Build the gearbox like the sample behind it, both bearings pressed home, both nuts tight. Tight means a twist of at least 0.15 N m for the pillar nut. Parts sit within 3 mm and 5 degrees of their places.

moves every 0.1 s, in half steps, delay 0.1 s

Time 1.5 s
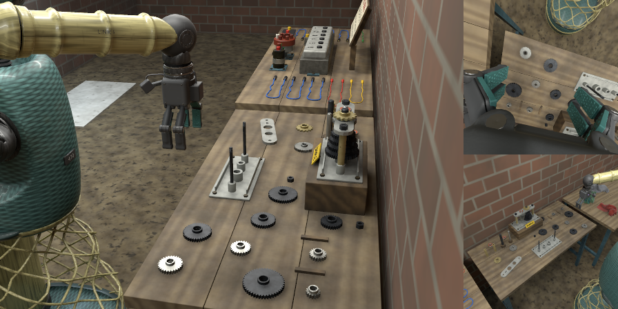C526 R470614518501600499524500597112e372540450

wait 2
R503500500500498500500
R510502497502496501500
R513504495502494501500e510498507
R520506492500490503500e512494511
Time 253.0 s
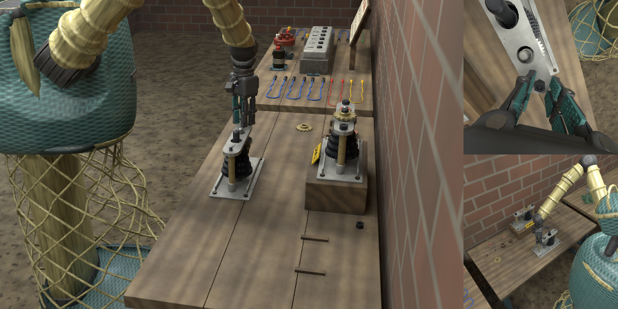C526 R507650629500600500441500580028e468512549

hold
hold
hold
hold
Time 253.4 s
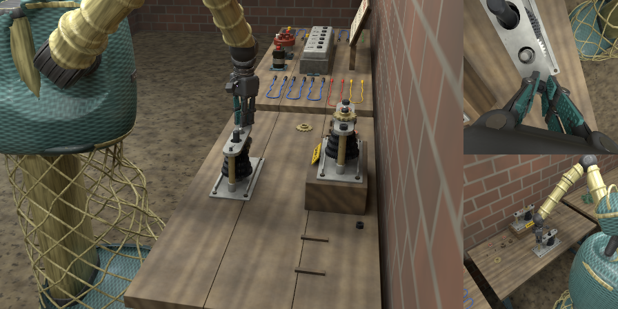C526 R507650629500600500441500580016e468512549

hold
R497498505500504500500
R498498506500514500500
R498498506500526500500
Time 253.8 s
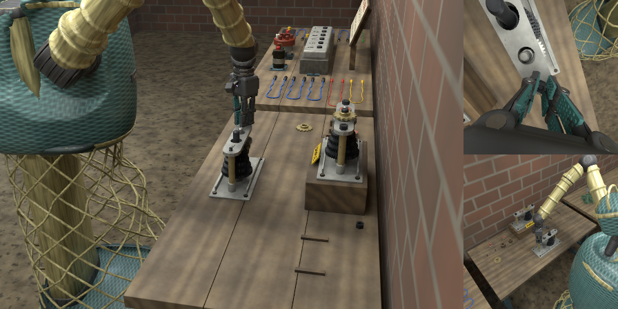C526 R507650629500600499443501582015e468511549

R498498506502540501500e496486517
R498498506502550501500
R498498506502552501500e494480525
R498498506500546500500
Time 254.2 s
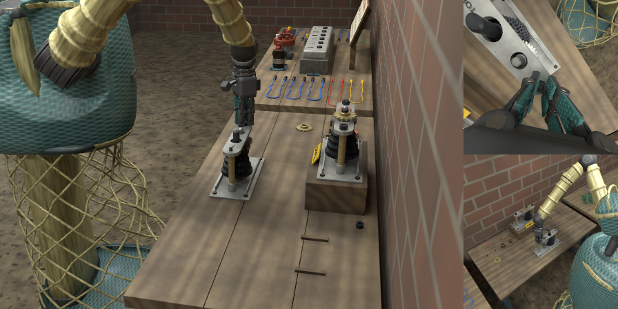C526 R507650629500600499469500595015e467508553

R498498506500534500500e496486517
R499500502500498500500
hold
hold
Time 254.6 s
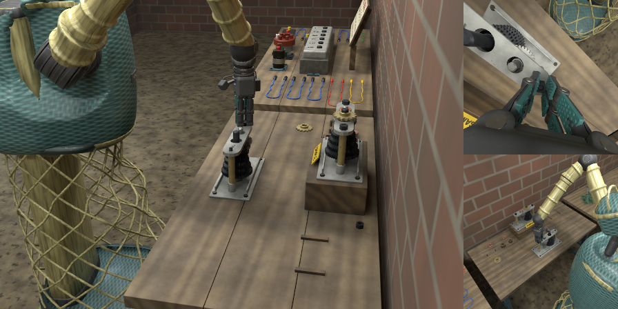C526 R507650629500600499481501598015e466506556

hold
hold
R500500503500500500513
hold
R499500502
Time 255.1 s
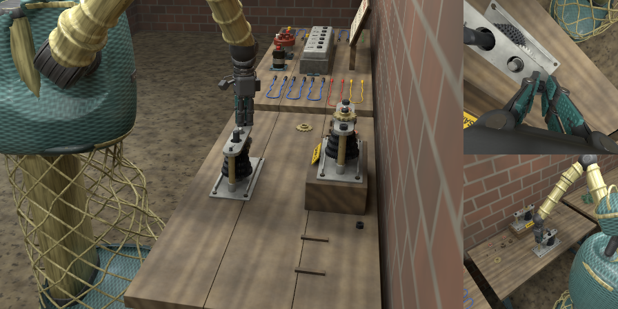C526 R507650629500600499481501598020e467506556

hold
hold
R500490500
R500478500502500501500
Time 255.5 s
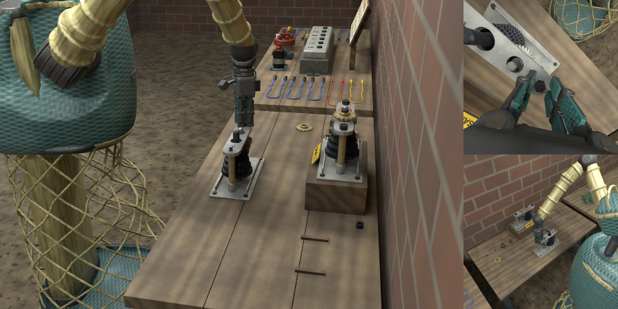C526 R507650629500600499481501598028e467506556

R507462490503494500500
R516446474501488498514
R531450449500484500500e464510430
R546468425500478500500e471530416
